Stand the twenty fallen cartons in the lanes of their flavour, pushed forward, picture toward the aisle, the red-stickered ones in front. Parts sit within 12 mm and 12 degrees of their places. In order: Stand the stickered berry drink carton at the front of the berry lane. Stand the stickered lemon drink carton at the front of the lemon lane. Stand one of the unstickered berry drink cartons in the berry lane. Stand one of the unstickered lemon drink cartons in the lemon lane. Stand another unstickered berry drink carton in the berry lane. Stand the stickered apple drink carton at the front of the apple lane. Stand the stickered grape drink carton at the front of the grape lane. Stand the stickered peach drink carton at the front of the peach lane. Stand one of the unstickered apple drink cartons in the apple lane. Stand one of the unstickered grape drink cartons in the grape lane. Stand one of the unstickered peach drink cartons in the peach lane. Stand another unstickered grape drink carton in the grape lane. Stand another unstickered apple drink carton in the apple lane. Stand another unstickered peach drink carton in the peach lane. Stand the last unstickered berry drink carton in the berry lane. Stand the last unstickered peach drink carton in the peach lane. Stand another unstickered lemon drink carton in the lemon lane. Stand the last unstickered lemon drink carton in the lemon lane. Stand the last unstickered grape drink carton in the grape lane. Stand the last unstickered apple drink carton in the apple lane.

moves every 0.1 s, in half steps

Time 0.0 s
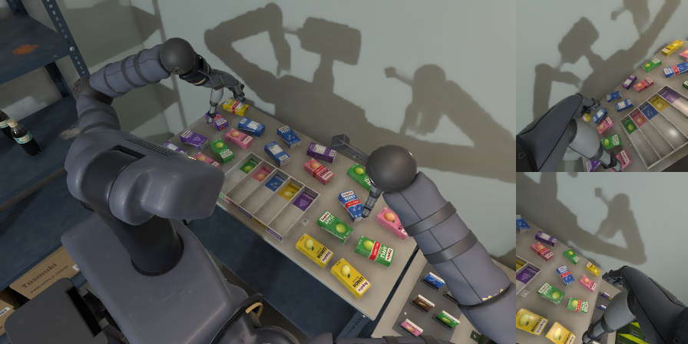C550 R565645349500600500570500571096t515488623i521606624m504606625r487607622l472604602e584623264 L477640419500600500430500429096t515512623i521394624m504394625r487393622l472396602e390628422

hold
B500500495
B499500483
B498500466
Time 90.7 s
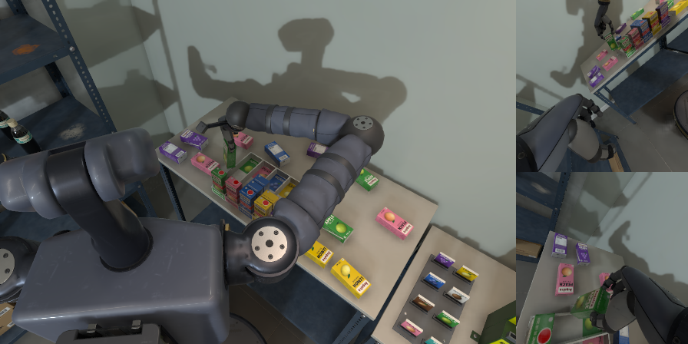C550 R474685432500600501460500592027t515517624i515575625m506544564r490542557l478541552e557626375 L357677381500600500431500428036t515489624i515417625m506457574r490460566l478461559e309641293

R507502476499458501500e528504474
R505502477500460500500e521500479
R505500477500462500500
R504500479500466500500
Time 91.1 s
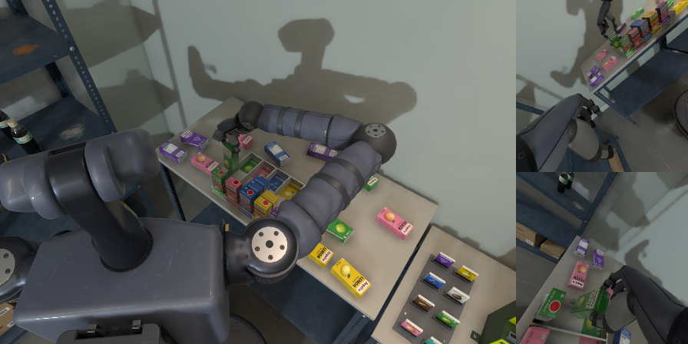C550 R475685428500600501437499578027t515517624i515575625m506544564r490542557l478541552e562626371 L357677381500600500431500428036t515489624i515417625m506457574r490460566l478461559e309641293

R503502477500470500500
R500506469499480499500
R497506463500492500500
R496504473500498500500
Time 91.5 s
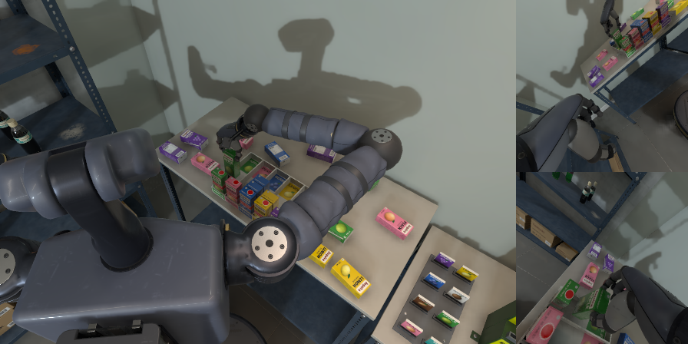C550 R476686421500600501424500565027t515517624i515575625m506544564r490542557l478541552e565628368 L357677381500600500431500428036t515489624i515417625m506457574r490460566l478461559e309641293

hold
hold
hold
hold
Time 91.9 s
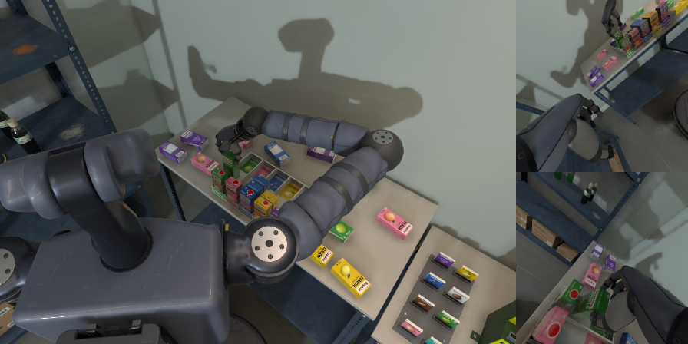C550 R475687419500600500424500565027t515517624i515575625m506544564r490542557l478541552e565628368 L357677381500600500431500428036t515489624i515417625m506457574r490460566l478461559e309641293

R499510499
R497520497
R494528492
R489528486
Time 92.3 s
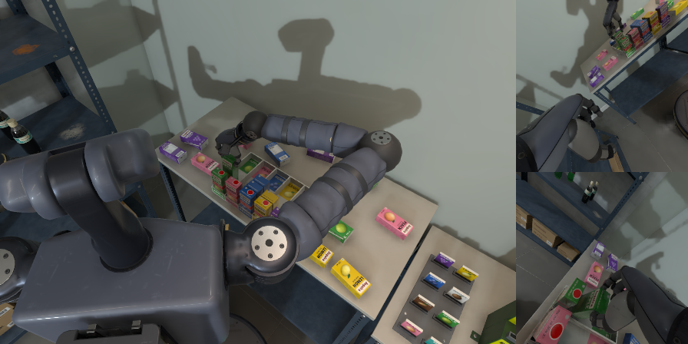C550 R475690419500600500424500565027t515517624i515575625m506544564r490542557l478541552e565630368 L357677381500600500431500428036t515489624i515417625m506457574r490460566l478461559e309641293

R484522482e496502507
R483514480e492496509
R489512486
R496514493t501505500i500495499
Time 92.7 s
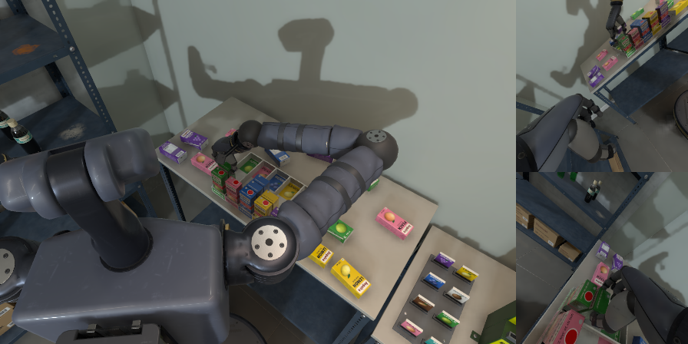C550 R471695415500600500424500565027t515517624i515575625m506544564r490542557l478541552e563630370 L356677381500600500431500428036t515489624i515417625m506457574r490460566l478461559e309641293

R500512497t500502500i500498500
R500510500t500499500i500501500
Rt500498500i500502500
R500502500t500497500i500504500
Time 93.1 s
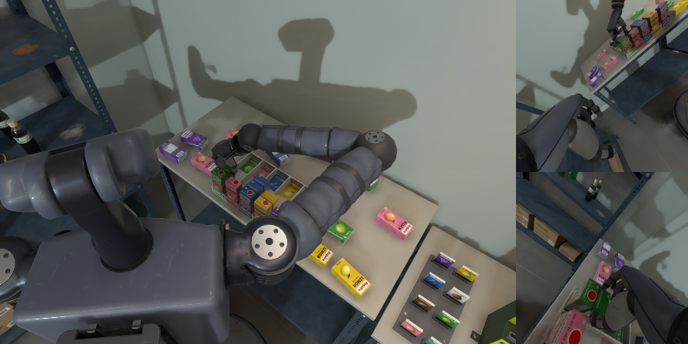C550 R471697415500600500424500565030t515516624i515576626m506544564r490542557l478541552e563631370 L357677381500600500431500428036t515489624i515417625m506457574r490460566l478461559e309641293

hold
hold
R499474501m500499504r500500502l500498502
R490450507499502501500m500500506r501497504l500498504
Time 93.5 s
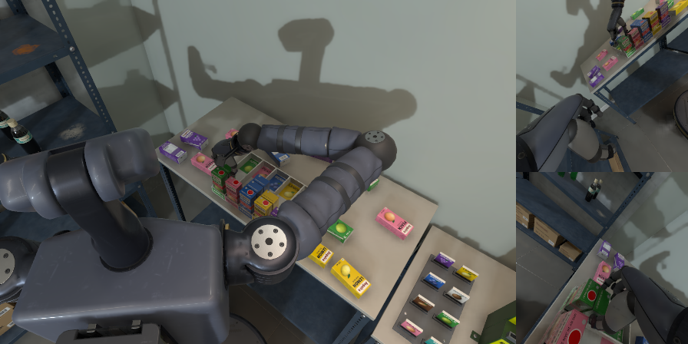C550 R471697415500600500424500565033t515514624i515579626m506544564r490542557l478541552e563631370 L357677381500600500431500428036t515489624i515417625m506457574r490460566l478461559e309641293

R463458529497520503500m500500506r500499506l500499503
R434480550494538506500t500497500i500504500m500500506
R418502563492552509500r500501503l501500502
R416514566492558511500r500500502e411504567
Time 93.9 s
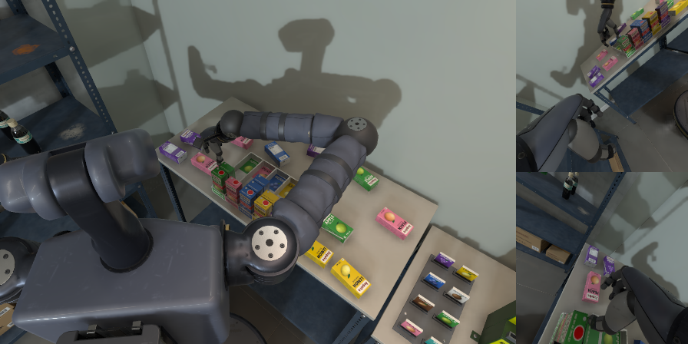C550 R459690424496600496442500581036t515512624i515582626m506544573r490541563l478540556e551628380 L357677381500600500431500428036t515489624i515417625m506457574r490460566l478461559e309641293

R420518561494560514500m500500502r500500502l500500502
R425518556497562514500m500500501r500500502l500500502
R428520556499562513500
R428522556500562514500
